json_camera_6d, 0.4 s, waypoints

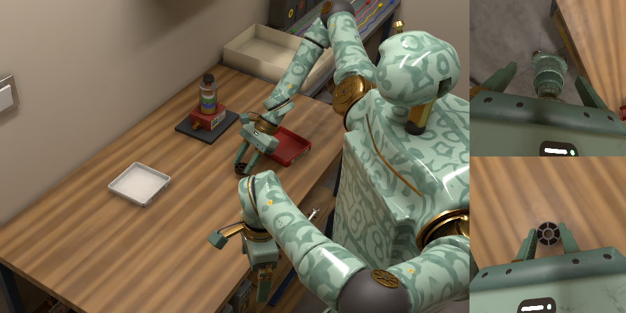R 23 26 1639, -49 84 23, -63 -53 57, 41. L 39 227 1102, -4 76 64, -22 -64 74, 110. Base. Camera 1118, 4 -76 -64
{"right": {"position": [0.023, 0.026, 1.639], "rotation": [-0.606, -0.135, -0.784, -0.627, -0.527, 0.574], "gripper": 0.041}, "left": {"position": [0.039, 0.227, 1.102], "rotation": [-0.975, 0.110, -0.194, -0.219, -0.637, 0.739], "gripper": 0.110}, "base": [0.000, 0.000, 0.000]}

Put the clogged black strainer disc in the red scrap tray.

{"right": {"position": [0.128, -0.048, 1.705], "rotation": [-0.490, -0.057, -0.870, -0.771, -0.438, 0.462], "gripper": 0.029}, "left": {"position": [0.039, 0.226, 1.102], "rotation": [-0.975, 0.109, -0.195, -0.219, -0.637, 0.739], "gripper": 0.110}, "base": [0.000, 0.000, 0.000]}
